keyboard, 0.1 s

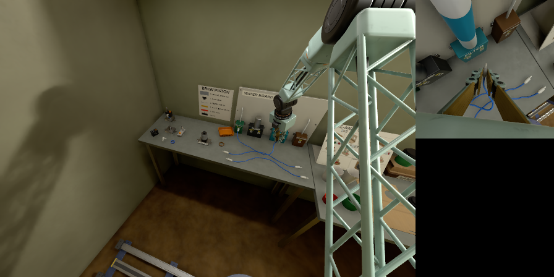R 483 725 754, 25 96 15, 52 -1 -86, 13. Base. Camera 1588, 0 69 72, 100 0 0

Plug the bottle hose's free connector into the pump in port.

> a14 f1 w6 q4 x13
